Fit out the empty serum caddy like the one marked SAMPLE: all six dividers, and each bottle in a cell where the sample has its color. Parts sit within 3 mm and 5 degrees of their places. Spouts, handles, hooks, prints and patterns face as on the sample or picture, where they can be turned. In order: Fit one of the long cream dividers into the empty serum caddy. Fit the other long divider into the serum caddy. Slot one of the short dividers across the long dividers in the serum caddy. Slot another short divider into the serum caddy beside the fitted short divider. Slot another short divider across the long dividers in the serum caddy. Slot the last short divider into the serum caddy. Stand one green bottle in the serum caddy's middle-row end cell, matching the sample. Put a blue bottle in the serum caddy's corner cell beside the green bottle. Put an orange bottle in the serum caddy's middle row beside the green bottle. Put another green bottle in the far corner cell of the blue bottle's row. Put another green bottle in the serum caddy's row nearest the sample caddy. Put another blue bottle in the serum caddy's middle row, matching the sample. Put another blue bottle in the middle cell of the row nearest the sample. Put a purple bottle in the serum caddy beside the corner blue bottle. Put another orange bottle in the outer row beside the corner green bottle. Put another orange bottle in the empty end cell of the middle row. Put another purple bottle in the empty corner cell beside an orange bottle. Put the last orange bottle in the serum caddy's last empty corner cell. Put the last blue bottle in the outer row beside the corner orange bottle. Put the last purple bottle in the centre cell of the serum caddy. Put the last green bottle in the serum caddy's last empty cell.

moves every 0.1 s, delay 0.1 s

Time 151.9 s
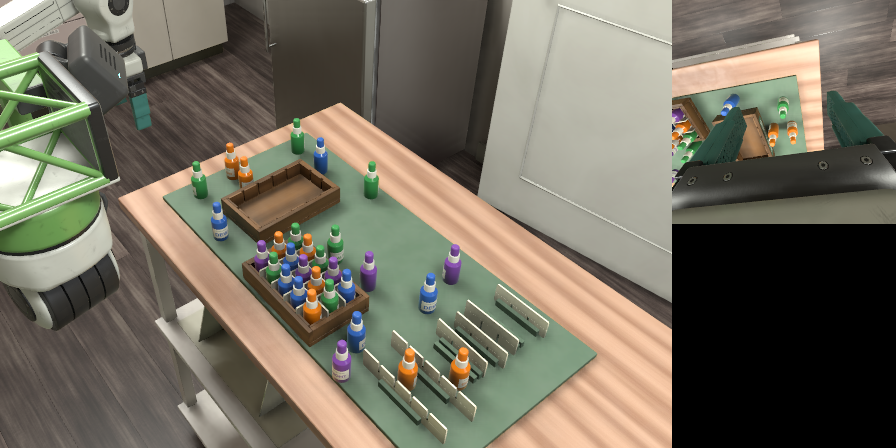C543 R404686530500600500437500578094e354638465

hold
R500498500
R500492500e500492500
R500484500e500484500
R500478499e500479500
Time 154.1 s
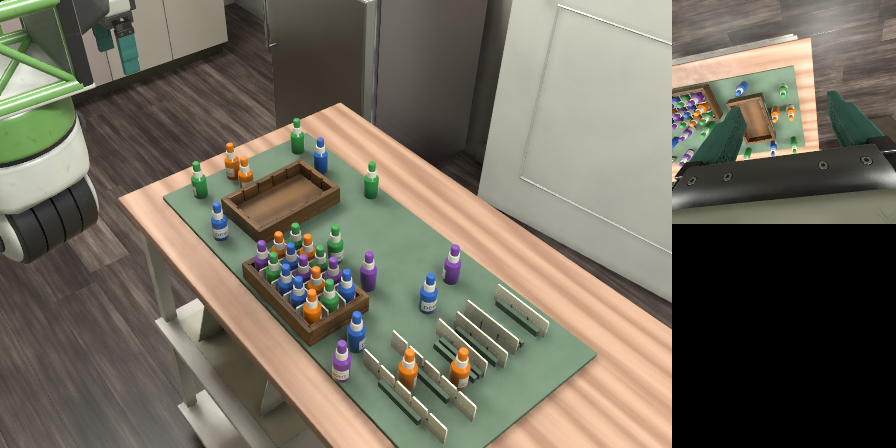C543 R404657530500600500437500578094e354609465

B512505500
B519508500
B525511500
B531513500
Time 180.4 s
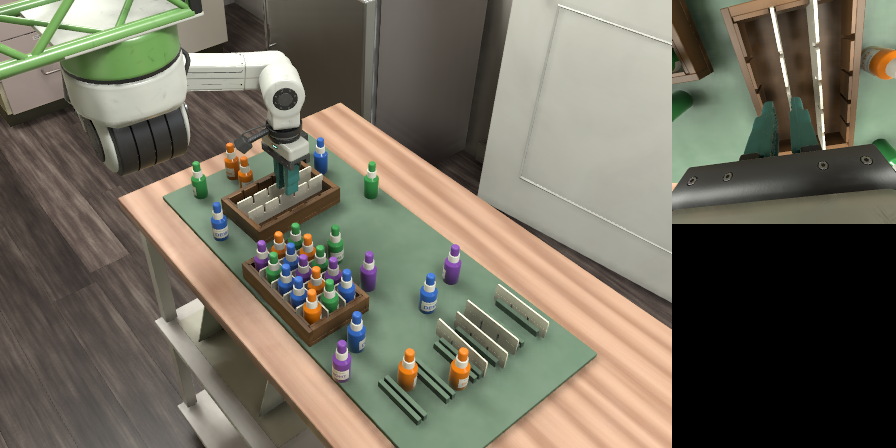C543 R477726525500600500436500576018e396656515

R539488454500517500500e539499517
R541495452500521500500
R541499451500525500500
R541500451499527500500
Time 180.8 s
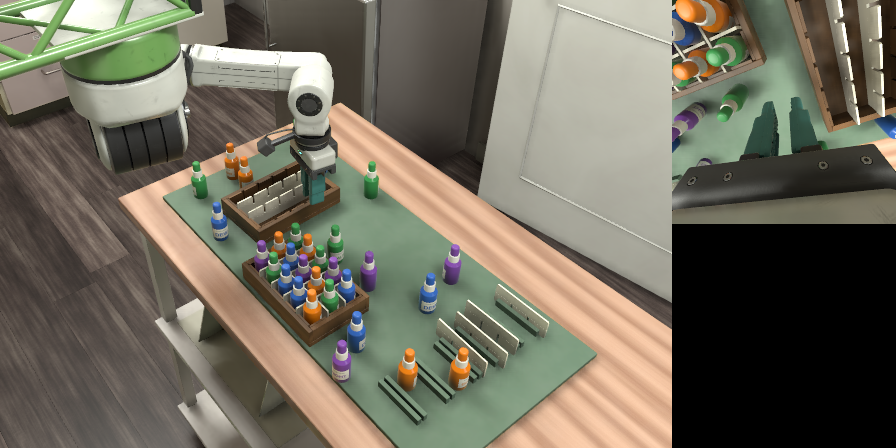C543 R493720507500600500455500589018e412655522

R541500451499527500500e560502508
R541500452500527500500
R541499452500528500500
R542500451500528499500
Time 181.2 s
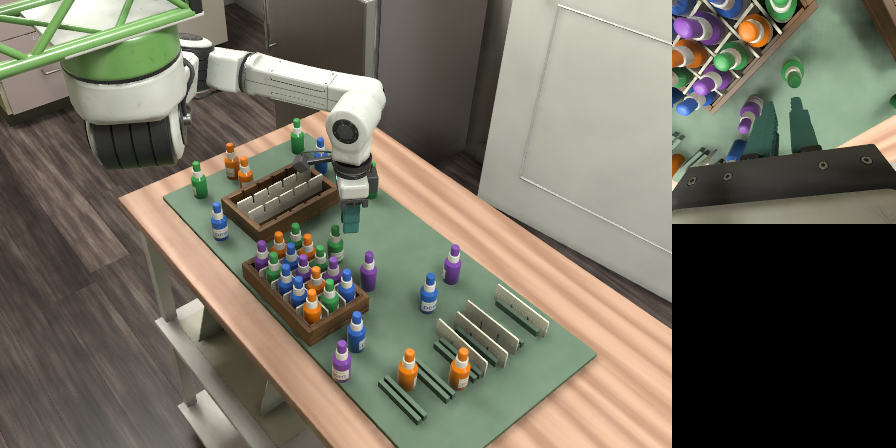C543 R510720487499600500493500600018e438656526

R542500451500527499500e566499488
R541500451500527500500e566497483
R541499452500527500500e564496478
R541500452499527500500e560498473
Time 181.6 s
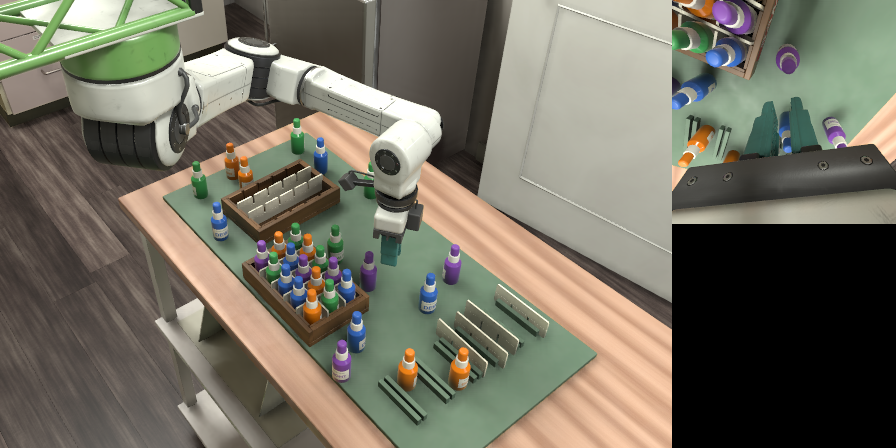C543 R528720466499600500534500594018e467656521

R541502452499526499500e556499468
R540506452500525499500e552500465
R536514457500521499500e544504464
R530522464500517500500e534507467
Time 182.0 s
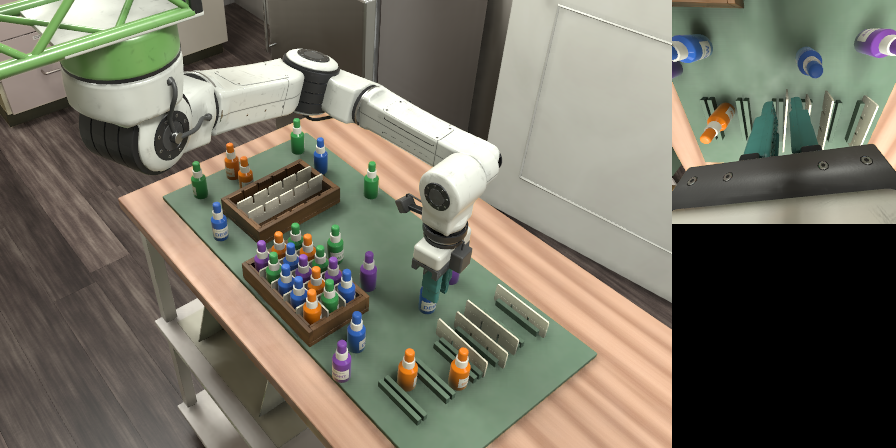C543 R546722446499600500567500574018e492656507

R519523478500511499500
R509518490500507499500
R503510498
hold
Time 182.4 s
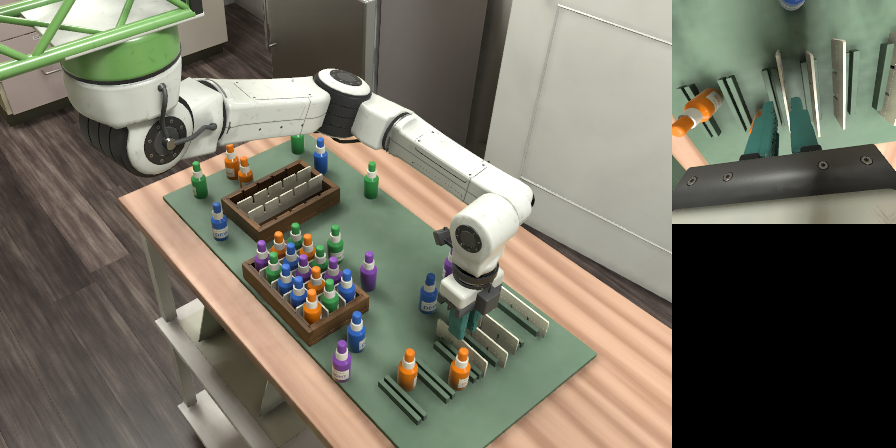C543 R555730435500600500580500560018e502659497

hold
hold
R499508501
R500516501
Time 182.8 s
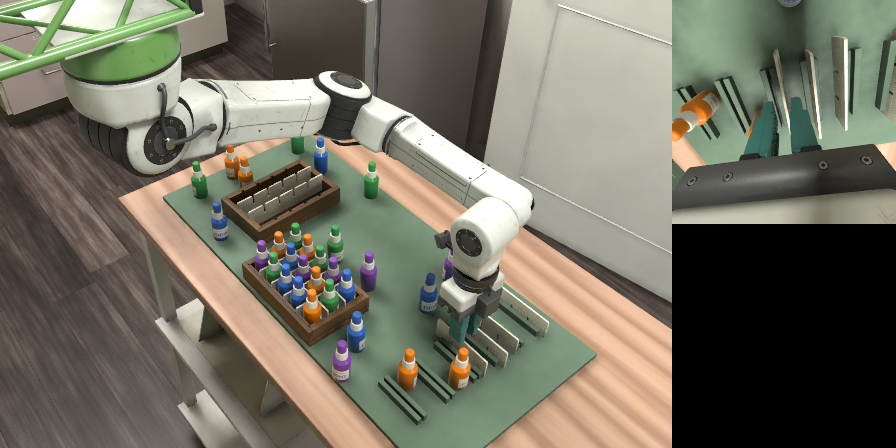C543 R555731435500600500580500560018e502659497

R500519500
R500517500
R500510500
hold
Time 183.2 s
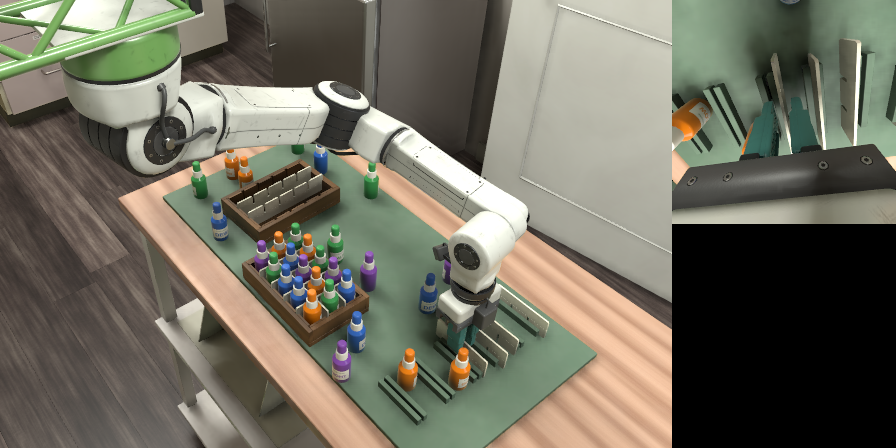C543 R555739436500600500580500560018e501663495

hold
R499500500500500500482
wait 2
R500499500
hold
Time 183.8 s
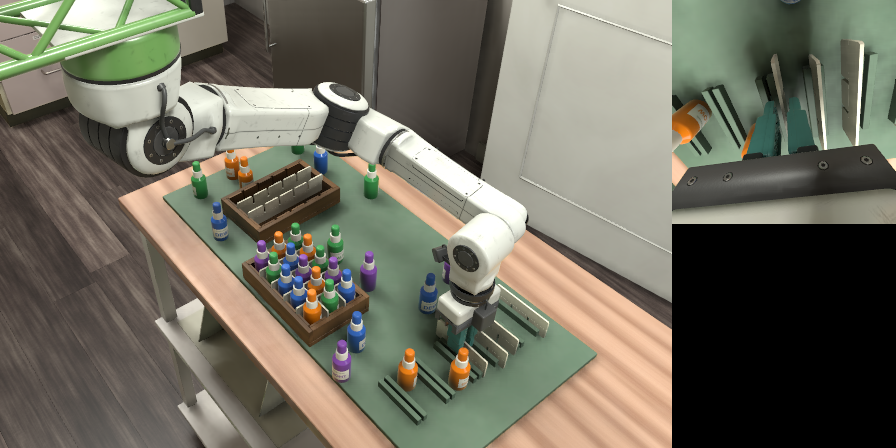C543 R555739435500600500580500560010e501664495

hold
hold
hold
R500491500
R499481501
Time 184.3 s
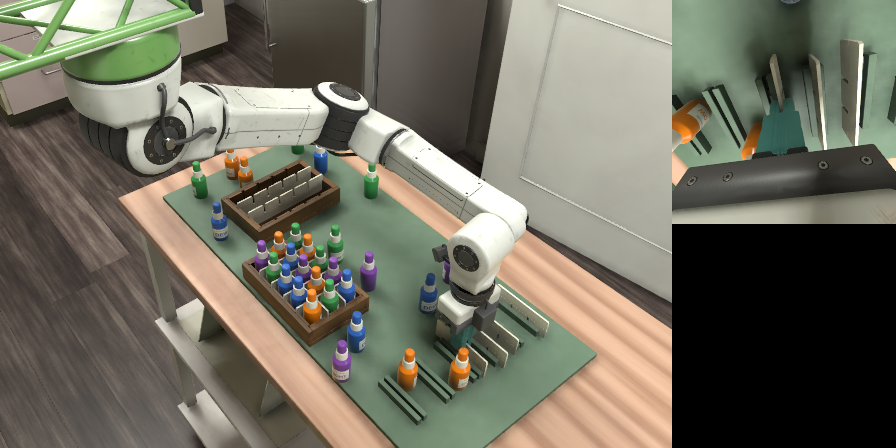C543 R555739436500600500580500560002e501664495

R492467507e496482514
R483457515e489476523
R473457526e477477532
R463463534e465481537
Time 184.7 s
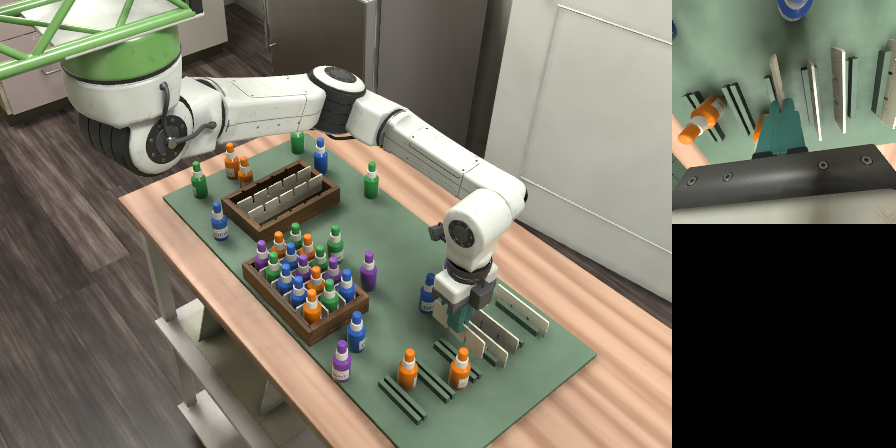C543 R552726439501600500580499560002e499657501

R457472540e455485538
R454480543e447487537
R452489544e442490533
R452494545500499501500e436491530
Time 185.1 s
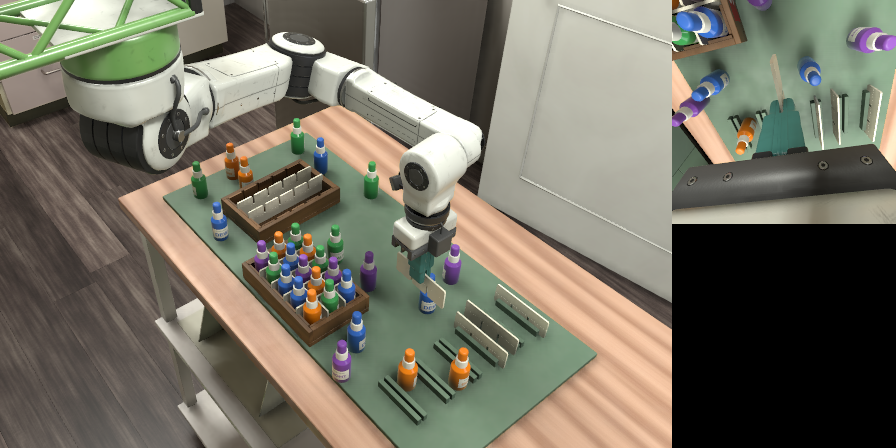C543 R535714454501600500580499560002e480650517

R451498545e432493524
R451500545500499501500e429491519
R451500545500499501500e427489513
R452500545500498500500e425488506
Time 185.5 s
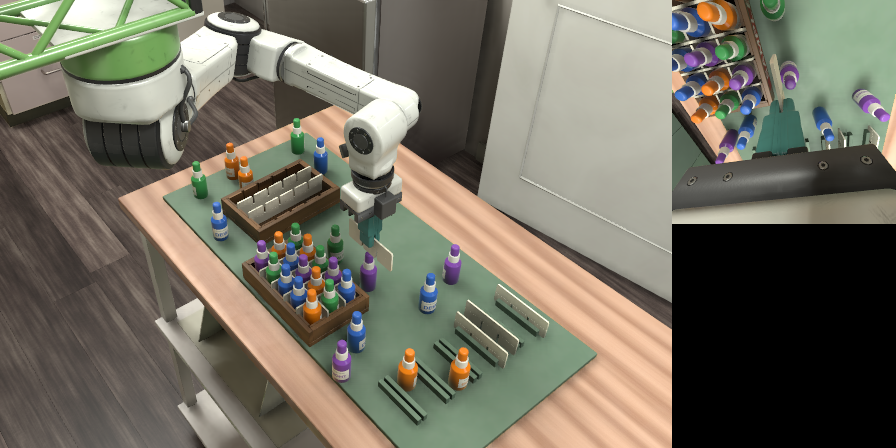C543 R514712473500600500579500561002e452646527

R452500545
R452500544500499500500e424496491
R452500545500499501500e424503484
R452500545500498501500
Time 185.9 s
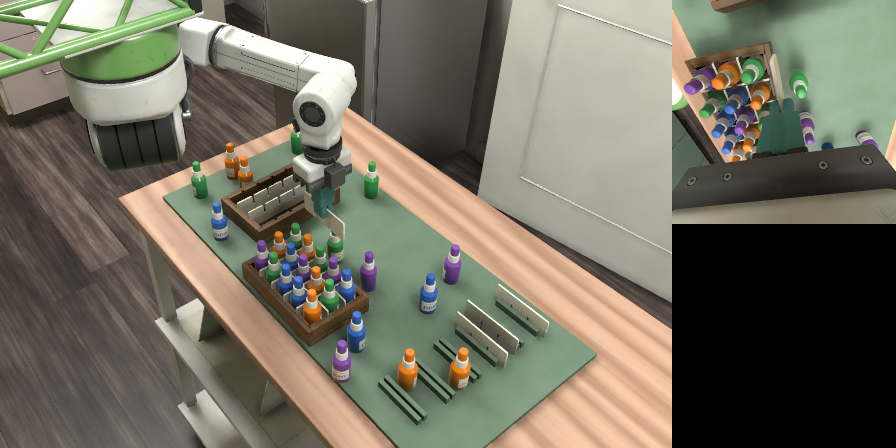C543 R493713492500600500578500563002e419642527

R452501545
R453503544501499500500
R457511540500499500500
R462519535500499500500
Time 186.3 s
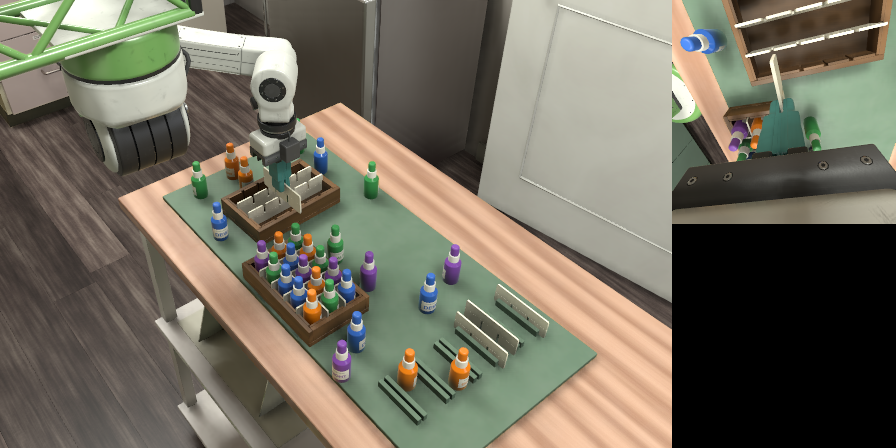C543 R473713511500600500577500564002e392640517

R476521523500499500500
R489517511501499500500
R497510503
hold
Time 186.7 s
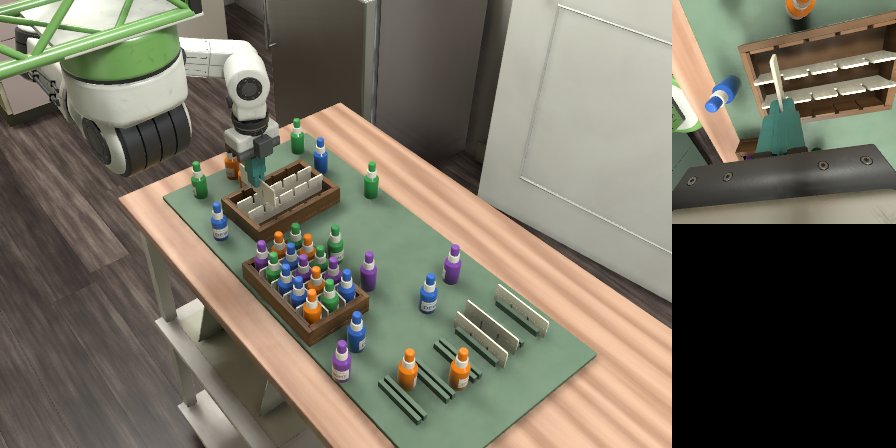C543 R461721522500600500576500565002e382643510

R500500500
hold
hold
R500504500
R500508501
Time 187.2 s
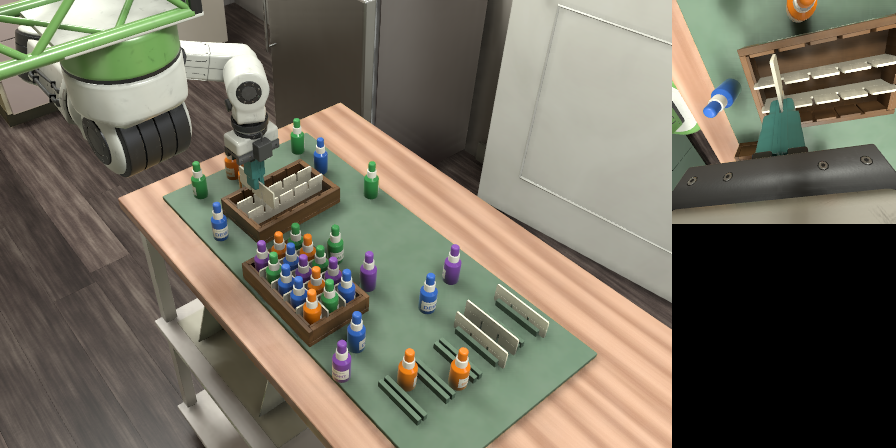C543 R461722522500600500576500565002e382643510

R500509501
R500509501
R500509500
R500509500
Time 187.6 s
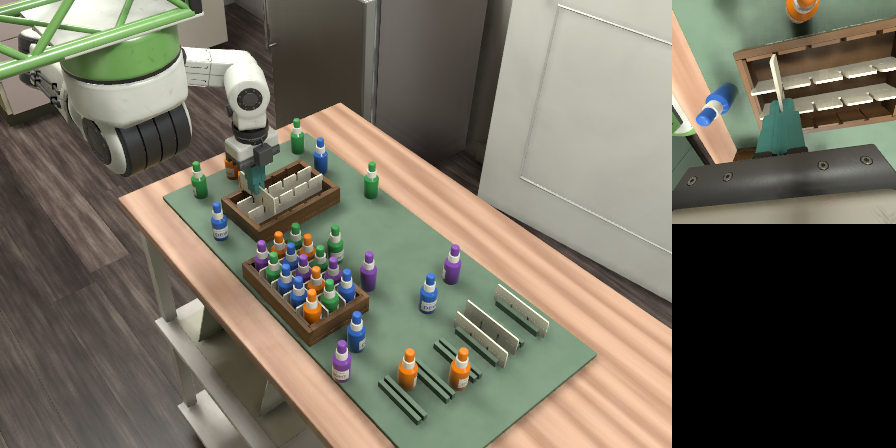C543 R461726522500600500576500565002e382646510

R500510500
R500513499e503504501
R500515499
R500516500
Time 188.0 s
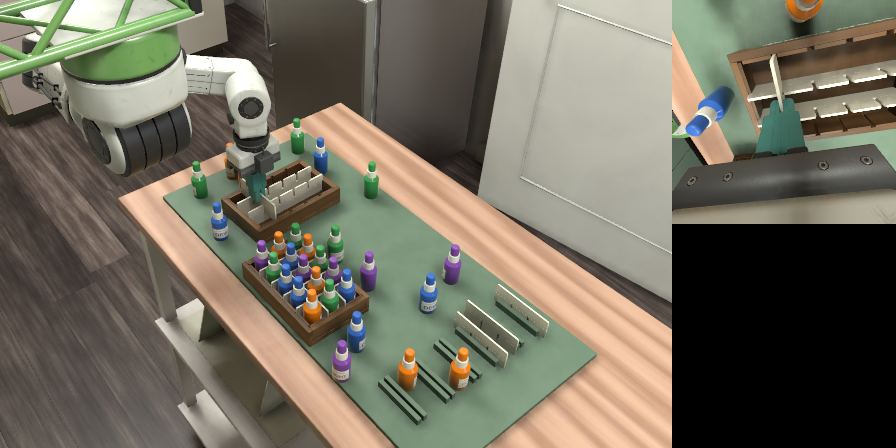C543 R461731522500600500576500566002e383648510

R500514500
R500510500
R500505500
hold
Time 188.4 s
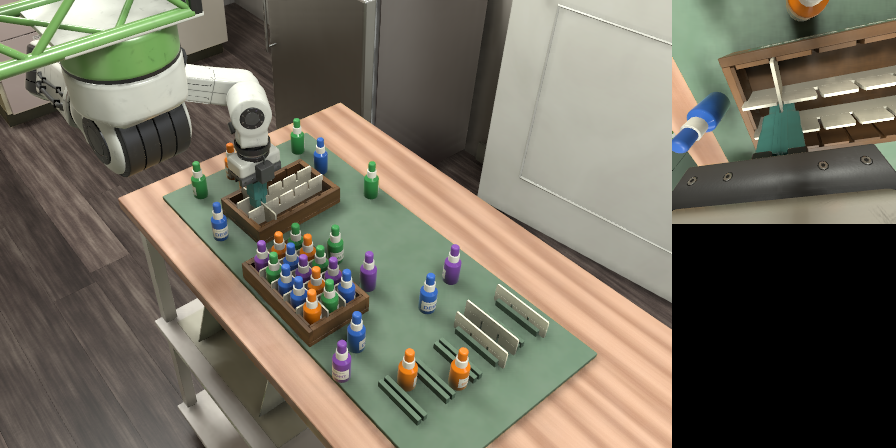C543 R461736522500600500576500565002e384651510

hold
R500501500500500500516
hold
hold
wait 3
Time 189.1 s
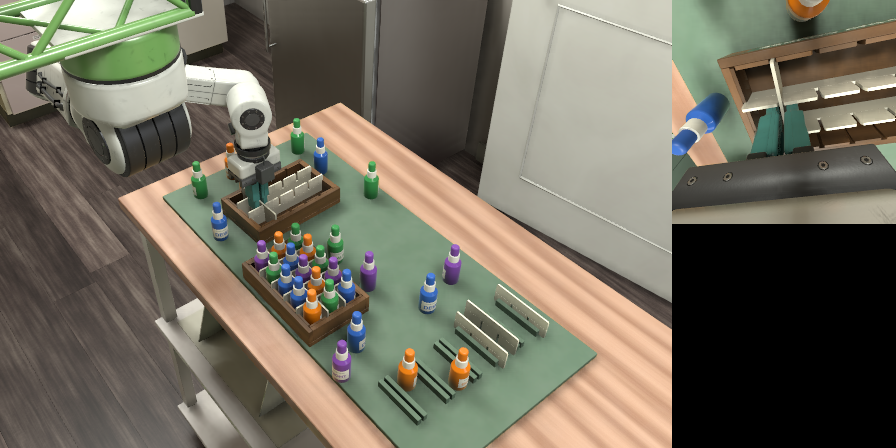C543 R461736522500600500576500565013e384651509

hold
hold
R500490499
R501481499
R507472495
